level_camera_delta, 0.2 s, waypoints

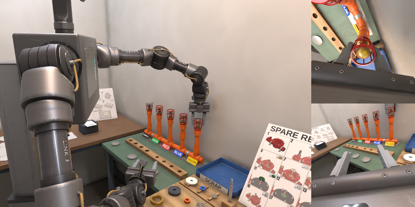R -36 483 836, 19 0 98, 98 0 -19, 66. L 248 430 1202, 0 100 0, 100 0 -4, 49. Base. Camera 668, 0 25 97, 100 -1 0

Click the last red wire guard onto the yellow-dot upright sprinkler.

R500500500500500500500 L500498500500500500490 B500500500
